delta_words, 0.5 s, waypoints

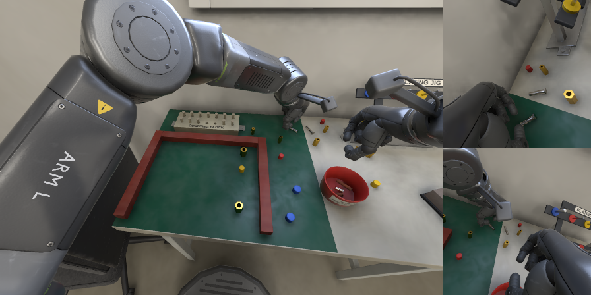R 263 291 242, -18 98 7, 38 0 92, 9, tips 18 30 106, 18 64 108, 6 44 74, -10 40 66, -21 39 60. L 219 389 420, 0 100 0, -71 0 -70, 8, tips 18 -31 107, 18 -64 108, 6 -44 74, -10 -40 66, -21 -39 59. Base. Camera 405, -2 76 64, 100 2 0

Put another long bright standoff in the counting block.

R right 0t500500500m500500500r500500500l500500499 L down 21 away 1 close 8t500495500i501508500m500500500r500500500l500500500 B500500500
